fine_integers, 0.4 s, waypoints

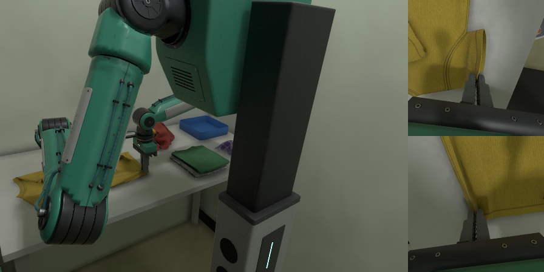R 401 51 30, -2 0 -100, 100 0 -2, 3. L 336 363 64, 0 0 -100, -100 0 0, 4. Base. Camera -491 520 603, 70 -60 -38, -62 -78 9
40131,5129,3034,-22165,-22126,220,300,33569,36315,6449,22248,-22149,35,436,0,0,0

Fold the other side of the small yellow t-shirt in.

41368,5179,4190,-22058,-22010,498,0,37204,36334,9675,22234,-22141,36,619,-8,12,1
